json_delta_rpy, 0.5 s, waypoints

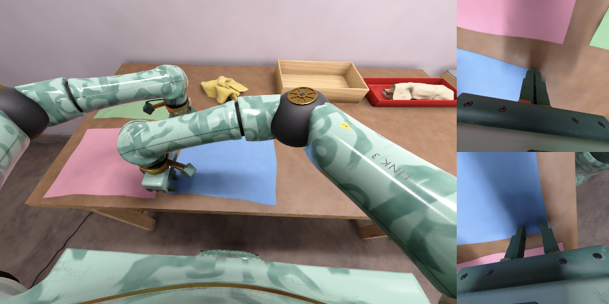R 347 184 14, 0 0 -100, -100 2 0, 27. L 531 175 17, -1 1 -100, 100 -1 -1, 2. Base. Camera 168 4 481, 54 3 -84, 6 -100 0

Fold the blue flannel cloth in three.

{"right": {"position": {"x": 4.1, "y": -0.5, "z": -3.4}, "rotation": {"roll": 0.0, "pitch": 0.3, "yaw": 0.0}, "grip": 0.11}, "left": {"position": {"x": 0.4, "y": 0.1, "z": -0.5}, "grip": 0.02}}
